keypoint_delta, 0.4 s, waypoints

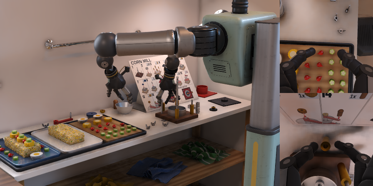R 126 694 2398, -18 97 17, 69 0 73, 32, tips 0 -26 145, 23 103 129, 0 24 146, -23 103 129. L -69 593 2104, 38 86 34, 63 3 -77, 43, tips 0 32 145, 23 -102 129, 0 -30 146, -23 -103 129. Base. Camera 748, 0 26 97, 100 0 0

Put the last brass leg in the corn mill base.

R500506499509500510490500490t500508500i500500500m500492500r500499500 L500500500503500496497500503t500500500i500500500m500500500r500500500
